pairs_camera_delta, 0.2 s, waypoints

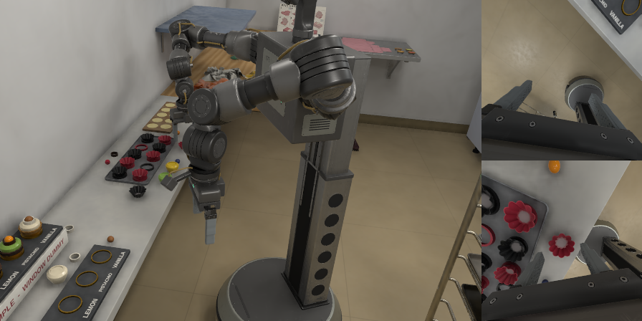R -228 -99 1719, -5 88 47, 88 -18 44, 70. L -88 147 985, -6 88 47, -31 -46 83, 110. Base. Camera 1644, 6 -88 -47

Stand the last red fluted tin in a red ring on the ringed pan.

R: position x=-2 y=+20 z=+10 | L: position x=+0 y=+0 z=+0 | base forward=+0 left=+0 turn_left=+0.0
